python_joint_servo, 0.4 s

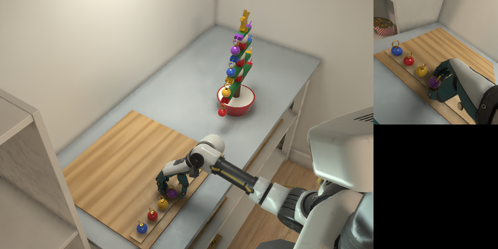R joints 12 20 88 43 -66 -12, 496 -283 35, -6 26 -97, 97 23 0, 48, tips 15 15 124, 21 78 125, 4 78 125, -12 79 122, -28 81 109. Torso joints 392. Base. Camera 62 316 1074, 38 -60 -70, -85 -53 0
arm.servo_j([0.205, 0.354, 1.531, 0.742, -1.147, -0.212])
arm.gripper.move(0.048)
arm.move_thumb(0.015, 0.015, 0.124)
arm.move_index(0.021, 0.078, 0.125)
arm.move_middle(0.004, 0.078, 0.125)
arm.move_ring(-0.012, 0.079, 0.122)
arm.move_little(-0.028, 0.081, 0.109)
torso.move(0.392)
base.move(0.000, 0.000, 0.000)

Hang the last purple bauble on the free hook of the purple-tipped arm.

arm.servo_j([0.205, 0.354, 1.531, 0.741, -1.146, -0.212])
arm.gripper.move(0.040)
arm.move_thumb(0.016, 0.023, 0.124)
arm.move_index(0.021, 0.074, 0.125)
arm.move_middle(0.004, 0.076, 0.125)
arm.move_ring(-0.012, 0.072, 0.122)
arm.move_little(-0.028, 0.075, 0.109)
